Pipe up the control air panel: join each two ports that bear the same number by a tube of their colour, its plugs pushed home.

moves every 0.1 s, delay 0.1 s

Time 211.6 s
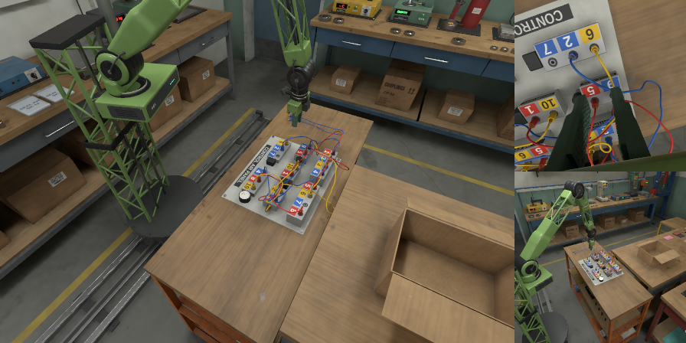C546 R540679495499600509551492586026e495509496

R516505559510489519500
R515509557509489520500
R513513554508489521500
R512519550506489521500
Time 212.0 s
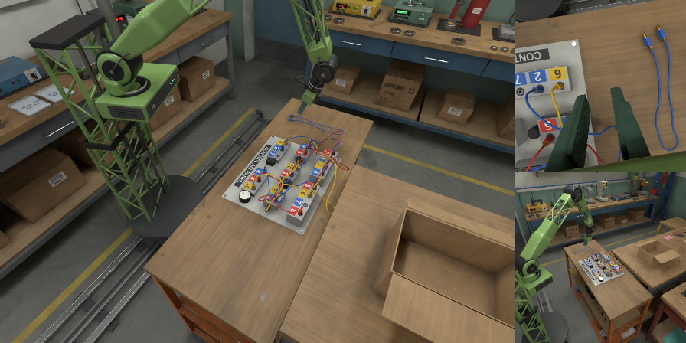C546 R546680520469593520538493592026e506522510

R511523545505490521500
R509527539505491520500
R508531534504492520500
R506533528503493519500
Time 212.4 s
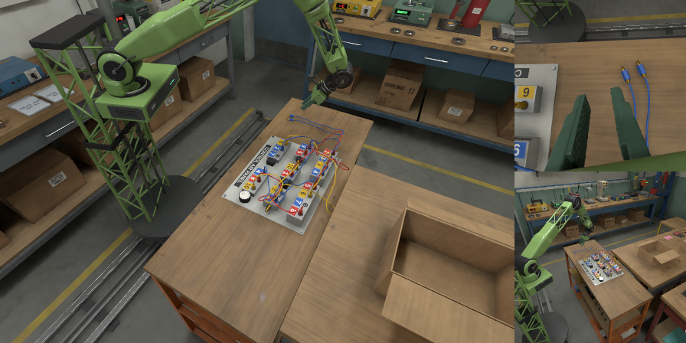C546 R550689540439577519525496597026e520547524

R505534523502493518500
R503533518501495514500
R503532515500497509500
R502521509501499505500
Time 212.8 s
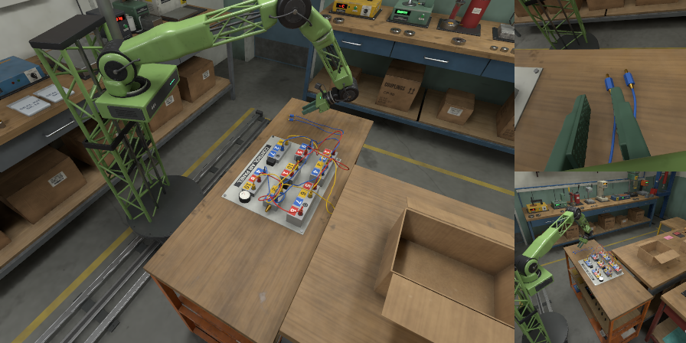C546 R553702551420558513516500599026e529577534

R501509504
R500502500500500500500
hold
hold
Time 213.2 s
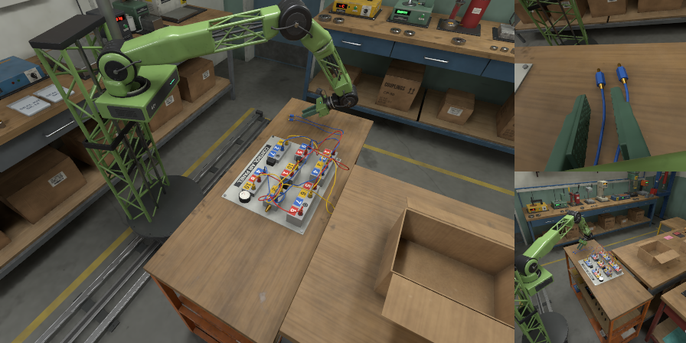C546 R553708553417554513515500599026e531586536

hold
R490500502
R479502503
R474505504
